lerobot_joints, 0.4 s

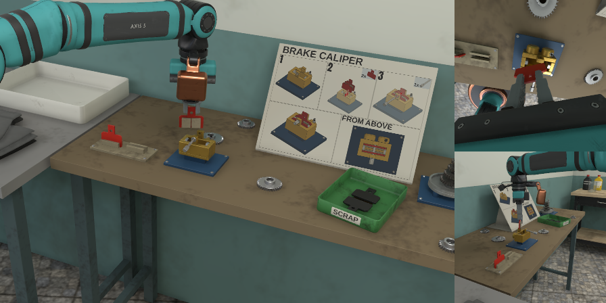R joints 40 6 90 -1 85 134, 558 -421 147, -4 0 -100, 11 -99 -1, 19. Camera -722 -552 699, 89 2 -46, 5 -100 5
{"j1.pos": 39.8, "j2.pos": 5.8, "j3.pos": 90.3, "j4.pos": -1.2, "j5.pos": 85.5, "j6.pos": 134.1, "grip.pos": 17}

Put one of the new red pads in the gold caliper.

{"j1.pos": 41.4, "j2.pos": 7.4, "j3.pos": 88.5, "j4.pos": -1.0, "j5.pos": 86.6, "j6.pos": 156.3, "grip.pos": 0}
